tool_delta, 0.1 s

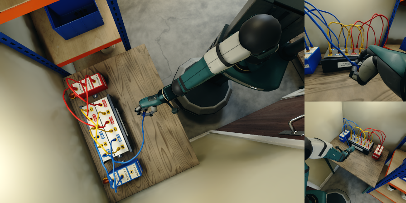R -51 888 40, -26 77 -59, -97 -21 16, 0, tips 18 36 105, 19 58 107, 7 45 63. Base. Camera 1032, -1 99 12, 100 1 0

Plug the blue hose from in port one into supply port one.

R547484530499520502500t504522484i505477483m500500501 B500500500
